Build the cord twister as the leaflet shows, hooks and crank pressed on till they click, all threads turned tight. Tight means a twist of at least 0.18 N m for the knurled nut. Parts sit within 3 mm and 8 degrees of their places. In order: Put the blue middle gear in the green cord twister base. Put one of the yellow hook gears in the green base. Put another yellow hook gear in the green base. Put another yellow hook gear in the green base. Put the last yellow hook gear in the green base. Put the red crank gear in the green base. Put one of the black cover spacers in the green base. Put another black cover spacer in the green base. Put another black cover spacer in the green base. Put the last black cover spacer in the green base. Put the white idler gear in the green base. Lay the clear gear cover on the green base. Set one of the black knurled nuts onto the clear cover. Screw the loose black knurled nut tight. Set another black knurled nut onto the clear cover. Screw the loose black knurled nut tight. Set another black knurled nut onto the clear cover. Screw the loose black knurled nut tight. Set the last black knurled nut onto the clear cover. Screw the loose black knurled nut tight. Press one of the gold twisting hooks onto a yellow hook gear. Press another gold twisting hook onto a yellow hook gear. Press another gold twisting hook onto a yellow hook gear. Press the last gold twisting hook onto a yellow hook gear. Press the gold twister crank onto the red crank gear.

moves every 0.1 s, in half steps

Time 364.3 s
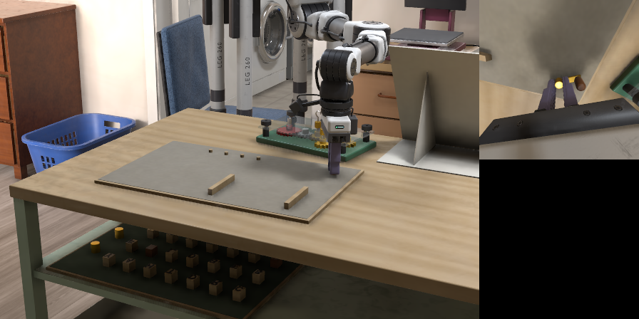C518 R551639659499600500497500600015e582584744

R495442515500484500500e515464507
R489424537500476500500
R481430575502466501500
R469454609502460501500
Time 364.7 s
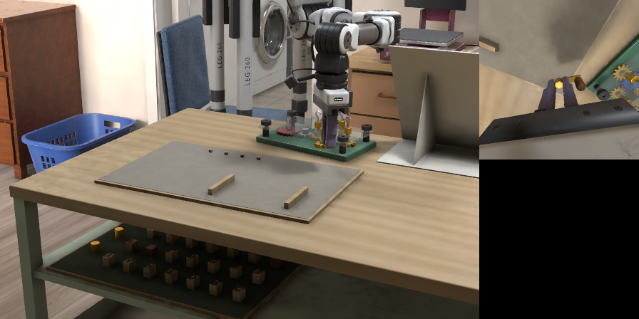C518 R548626670500600499478501598015e589578748

R465480632502454501500e589488550
R463492637502452501500e578492550
R462500639504450502500e565492546
R460502638504452502500e552498540
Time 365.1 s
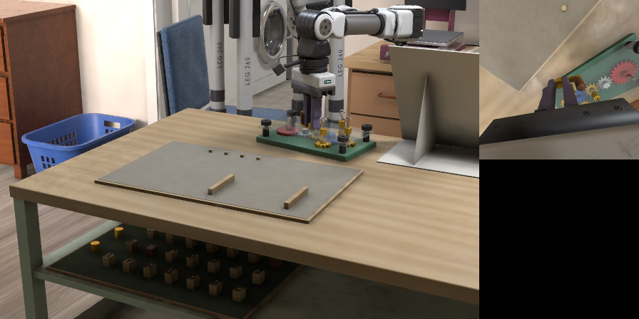C518 R541625697500600499448501585015e605576758

R460502638504452502500e543496535
R461500636502456501500e538496533
R464502624503462499500e525494523
R469504609503470499500e518496517
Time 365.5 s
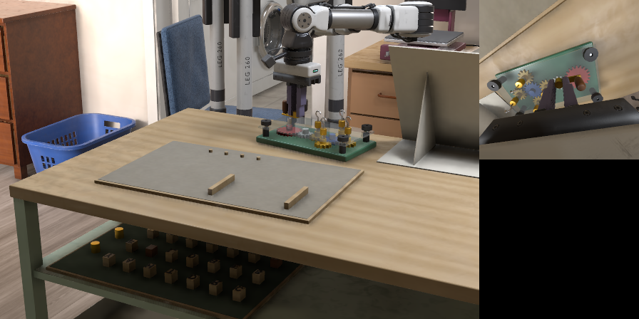C518 R534625722501600499426501567015e613575764

R477508578504480502500e512496512
R486510549e507502508
R493506521502496501500
R497502507
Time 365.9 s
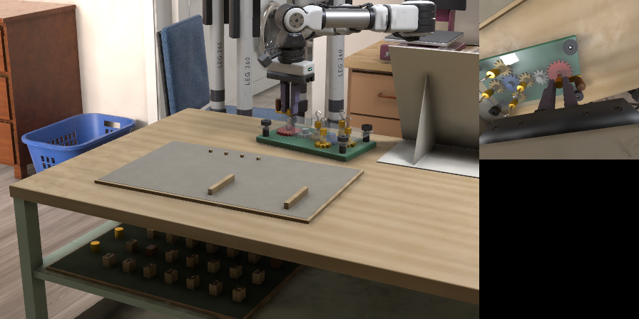C518 R532627731501600500421500562015e614574766

R499500502500500500500
hold
hold
R500506500
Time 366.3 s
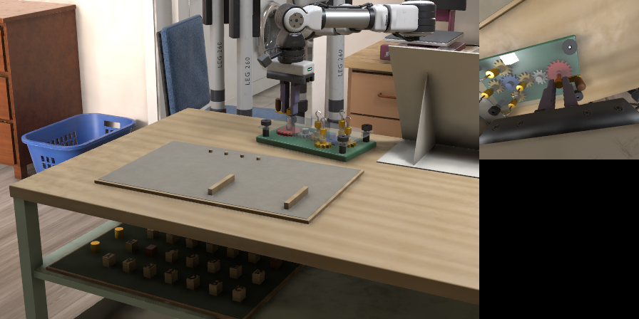C518 R532627732501600500422500562015e615574766

R500512500501500498500
R500516500
R500516500
R500516500
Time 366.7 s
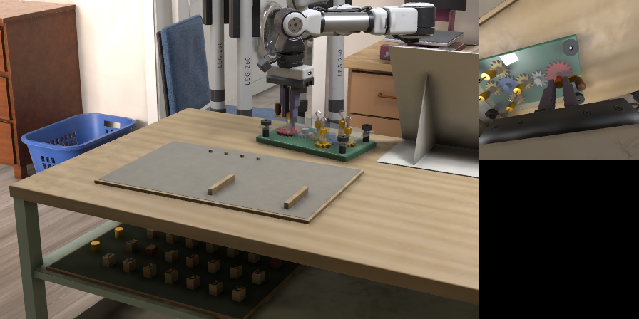C518 R532629732501600501422501562015e614575765

R500518500
R500522500
R500524500
R500532500
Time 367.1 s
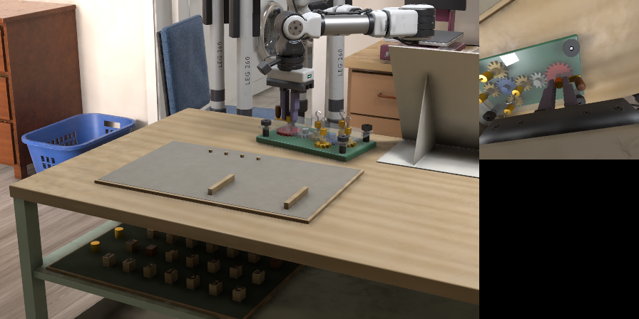C518 R532631731501600500422501562015e614577765

R500536500
R500538500
hold
R500538500503500499500
hold
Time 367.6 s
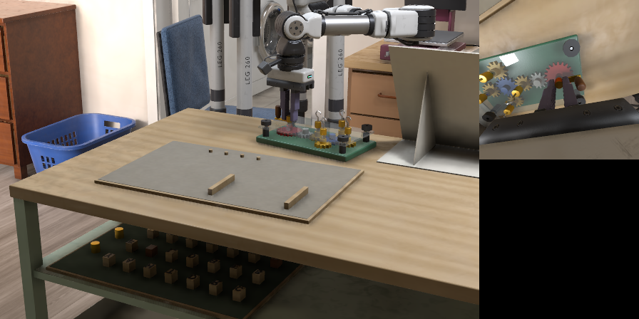C518 R532631731500600500422500562015e615578766

hold
R500516500
R500496500
R499492502e496488498
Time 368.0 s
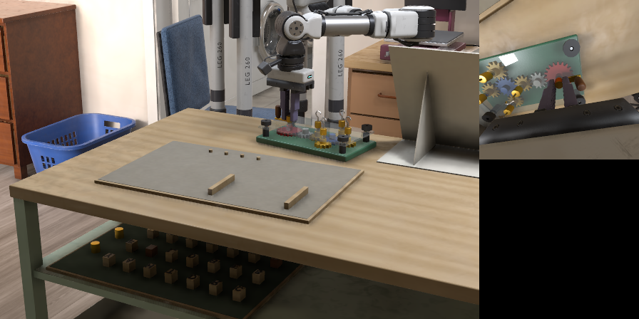C518 R532631731500600501422500562015e615578766

Re496490498
hold
hold
R500494500
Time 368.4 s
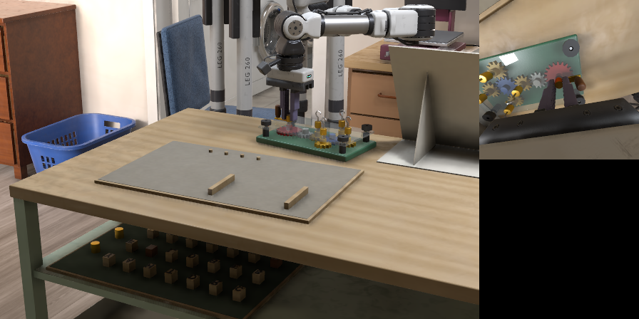C518 R532631732501600501422500562015e614577765

R500494500500500500510
R500494500500500500506
hold
hold
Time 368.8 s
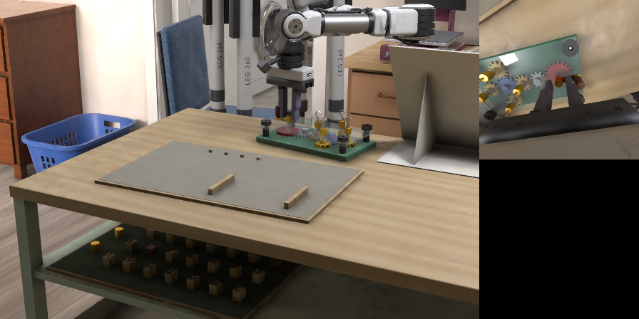C518 R532630732501600501422500562025e614576765

R500494500
R500484500
R500462500
R500436500e498464504
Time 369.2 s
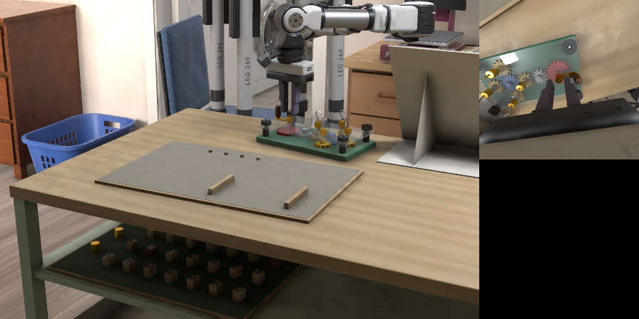C518 R532625732501600501422500562021e614575765

R503416512500500500519e500456509
R507408536e509452519
R512420561e521458532
R516440574
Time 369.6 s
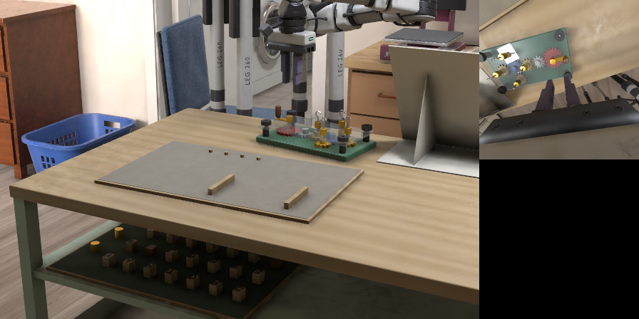C518 R533610738501600501422500562021e616566769

R514464568
R509480551
R504490529
hold
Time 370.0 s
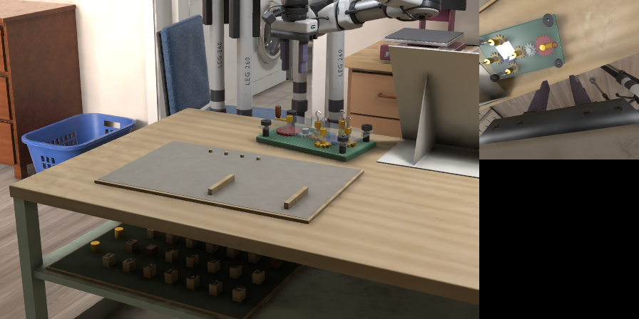C518 R535604749501600501422501562040e619563774

hold
hold
hold
hold
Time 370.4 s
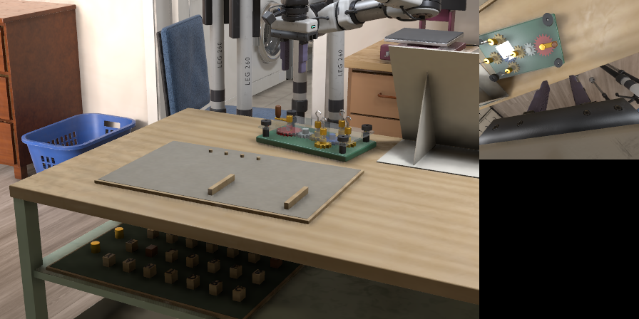C518 R535604749501600501422500562040e619563774

hold
hold
hold
hold
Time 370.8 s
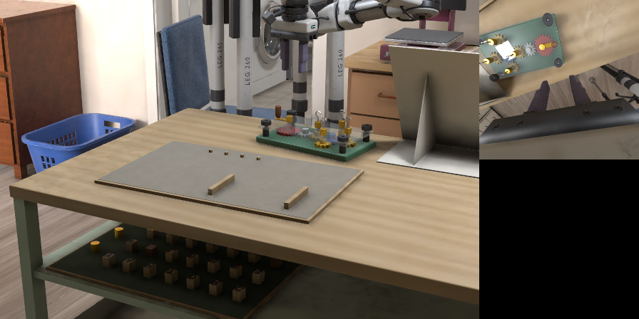C518 R535604749501600501422500562040e619563774

done
